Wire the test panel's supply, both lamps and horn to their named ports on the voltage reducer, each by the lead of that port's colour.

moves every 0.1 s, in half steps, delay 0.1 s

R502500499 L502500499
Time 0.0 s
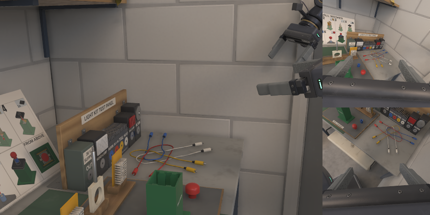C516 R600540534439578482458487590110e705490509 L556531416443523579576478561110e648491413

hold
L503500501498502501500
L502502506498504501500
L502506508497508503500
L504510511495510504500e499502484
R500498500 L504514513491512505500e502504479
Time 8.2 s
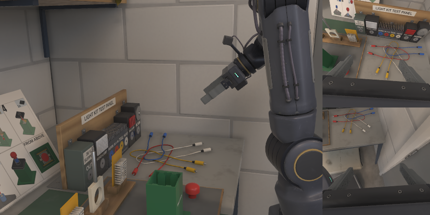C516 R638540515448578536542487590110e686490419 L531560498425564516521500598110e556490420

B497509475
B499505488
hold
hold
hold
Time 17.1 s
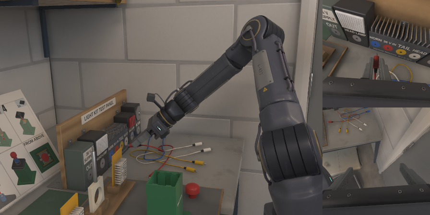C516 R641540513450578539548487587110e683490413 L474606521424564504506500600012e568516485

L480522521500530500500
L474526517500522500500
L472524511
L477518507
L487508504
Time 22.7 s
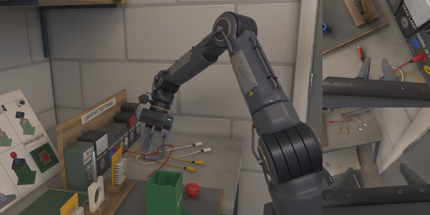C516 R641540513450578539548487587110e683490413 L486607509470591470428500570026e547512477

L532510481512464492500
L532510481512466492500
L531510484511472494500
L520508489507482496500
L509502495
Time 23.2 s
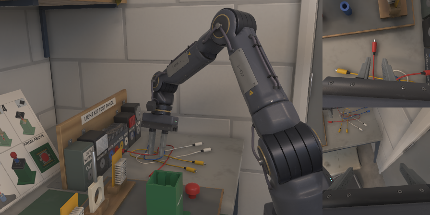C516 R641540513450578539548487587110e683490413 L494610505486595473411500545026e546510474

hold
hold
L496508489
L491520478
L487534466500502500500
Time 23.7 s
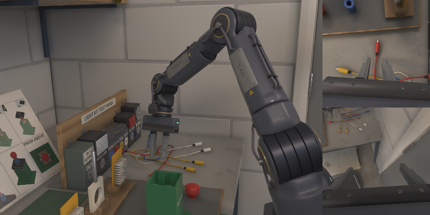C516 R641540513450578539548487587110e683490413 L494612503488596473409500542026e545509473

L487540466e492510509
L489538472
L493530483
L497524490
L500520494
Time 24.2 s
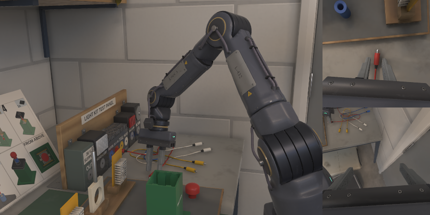C516 R641540513450578539548487587110e683490413 L491621497488596473410500543026e543512475

hold
hold
hold
L499498498500500500474
hold
hold
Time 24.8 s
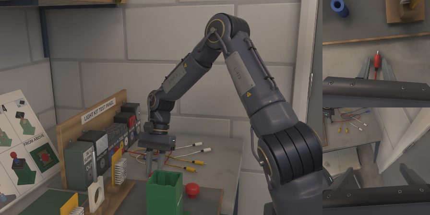C516 R641540513450578539548487587110e683490413 L491623497488596473410500543026e542513476

hold
hold
hold
L500488500
L494470500500502500500
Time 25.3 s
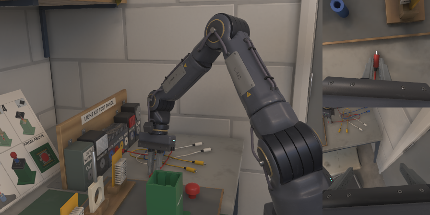C516 R641540513450578539548487587110e683490413 L491623497488596473410500543012e542513476

L487460500499510496500
L483462499495524491500
L482474497492532488500
L480480498492536488500
L480486498492536488500
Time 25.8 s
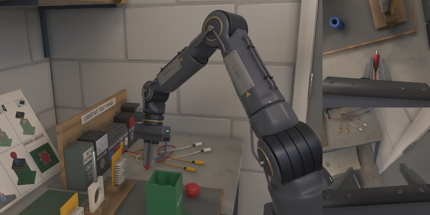C516 R641540513450578539548487587110e683490413 L487615497489595472418508557012e540511473

L480488498490538488500
L480492496488536489500
L480494496488536489500
L480496496486536490500
L480496496487536492500
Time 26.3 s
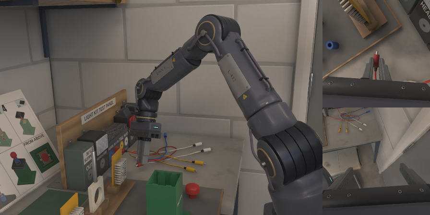C516 R641540513450578539548487587110e683490413 L482613497489593466443522579012e536513473

L480496498487536494500
L480496496487536494500
L480496496486536494500e500514515
L480496496484536495500
L479498498484538497500
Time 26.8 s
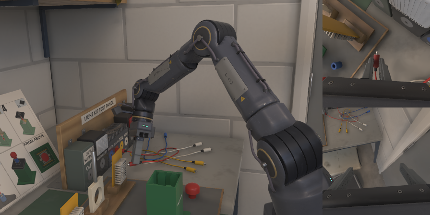C516 R641540513450578539548487587110e683490413 L476613497482589459472536589012e534516475

L478498497485536499500
L476496497485536499500
L476496497485536499500
L473496496485536500500
L471496495484536501500
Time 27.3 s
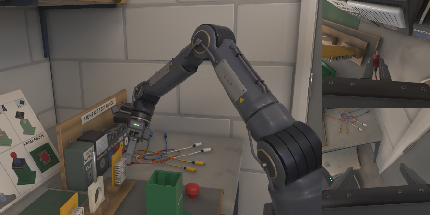C516 R641540513450578539548487587110e683490413 L470612496470584454502548587012e534519477

L469496495484536503500
L464496493486534502500
L460498486490526503500
L458500474
L463504464
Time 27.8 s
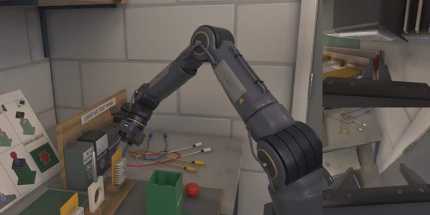C516 R641540513450578539548487587110e683490413 L461612494456578455523559578012e533520478

L470504459500500500500
L478504457
L482504456
L486506456
L490504461
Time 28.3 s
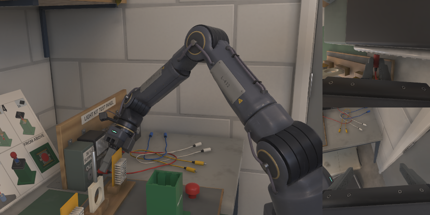C516 R641540513450578539548487587110e683490413 L453614484456577455524559577012e529520475

L494502475
L498500486
hold
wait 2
L500496500
L496496501
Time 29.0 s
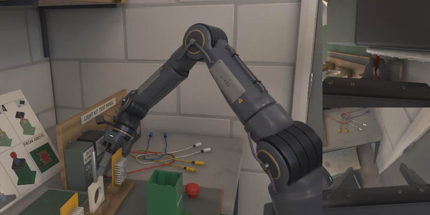C516 R641540513450578539548487587110e683490413 L452615480456577455523559578012e528519473

L494498500
L492498501
L492498501
L490498501
L488498502
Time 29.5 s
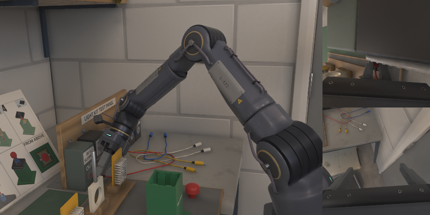C516 R641540513450578539548487587110e683490413 L450615481456577455523559577012e527520474

L484498503
L477500505
L471500507
L473500507
hold
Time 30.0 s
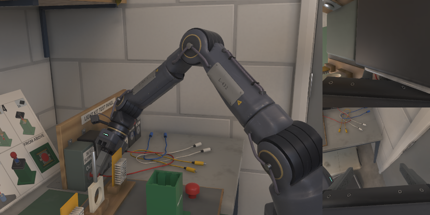C516 R642540513450578539548487587110e683490413 L448615481458578453523559577012e525522474

L488498502
L496498499
L501496497
L503496497
hold
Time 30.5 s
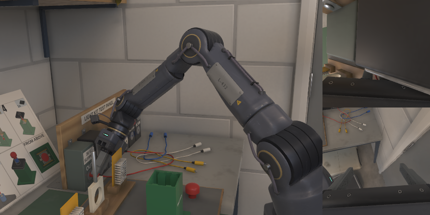C516 R641540513450578539548487587110e683490413 L448615481457578454523559577012e526521474

hold
L503496497501500502522
hold
hold
hold
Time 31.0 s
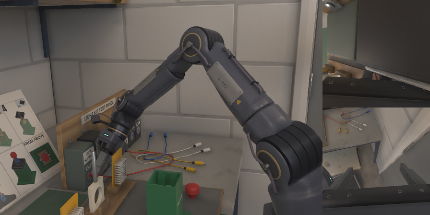C516 R641540513450578539548487587110e683490413 L448615481456578455523558578012e526521474

hold
hold
L504496499
L514484498
L529468499500502500500
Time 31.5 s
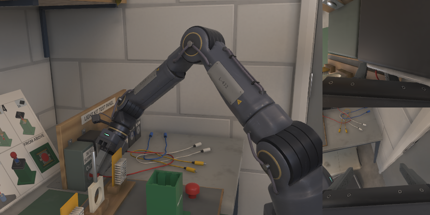C516 R641540513450578539548487587110e683490413 L450613481456577455523559578034e527519473

L546458519504508501500e537460486
L555458541509514503500
L555470568515522508500
L548486583518526509500
L541496590520530508500
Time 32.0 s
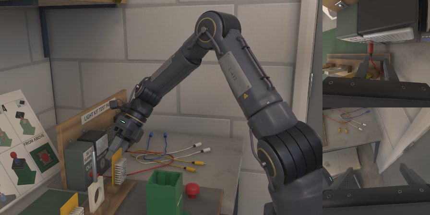C516 R641540513450578539548487587110e683490413 L461606491448579467531554579034e535511470

L536498587521532508500
L534498579523532505500
L533498576523530505500
L530498574522530503500
L531500572524532503500
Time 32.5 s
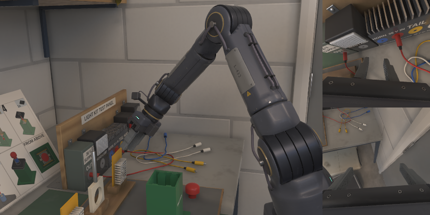C516 R641540513450578539548487587110e683490413 L470606512439579497549541577034e541507468

L531498570524532503500
L533498569523532501500
L532498567523530499500
L532498567523530499500
L535498569523532499500
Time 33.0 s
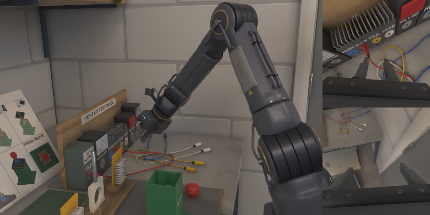C516 R641540513450578539548487587110e683490413 L478606531442576529569527567034e545506468

L536496573522532497500
L536496574522532495500
L537496576523530495500
L538498578523530495500e524528543
L536500587523532495500e503532537
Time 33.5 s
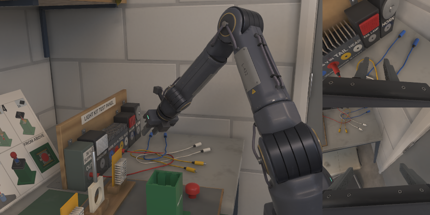C516 R641540513450578539548487587110e683490413 L487606550457569558586512550034e550509475

L524506589521530493500e477540535
L516514589518526492500e470548537
L504514572513520494500e468544531
L499512549509512495500
L497504522
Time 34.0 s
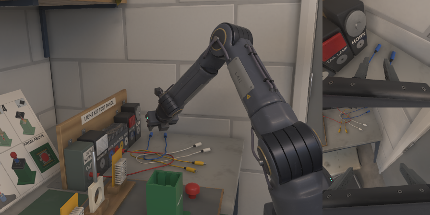C516 R641540513450578539548487587110e683490413 L492609571476561575595501530034e547519484

L498502507502502499500
L500496500
hold
L500498500
L496506514500502500500
L489514533500504500500
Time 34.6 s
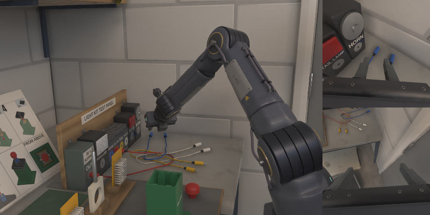C516 R641540513450578539548487587110e683490413 L491609573477560576596500529034e545522486

L484526554500508500500
L481534565501512502500
L486538555
L491534537
L496526520
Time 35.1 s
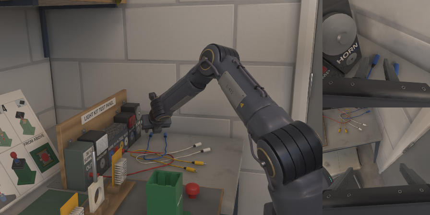C516 R641540513450578539548487587110e683490413 L488617586482561578598500522034e540535493

L497520511502500499500
L499510504
hold
hold
L501498497500500500466
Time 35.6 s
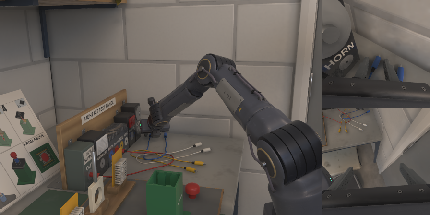C516 R641540513450578539548487587110e683490413 L487622590483560578598500522034e539541495

hold
hold
hold
hold
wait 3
L504494499
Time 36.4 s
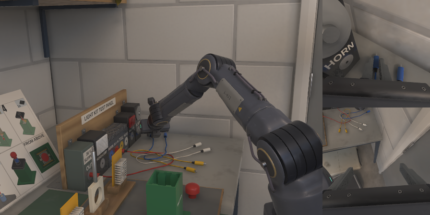C516 R641540513450578539548487587110e683490413 L487622589483560578598500522013e539541495

L511478494
L517458488
L527430479500496500500
L529416467500488500500
L521420449500478500500
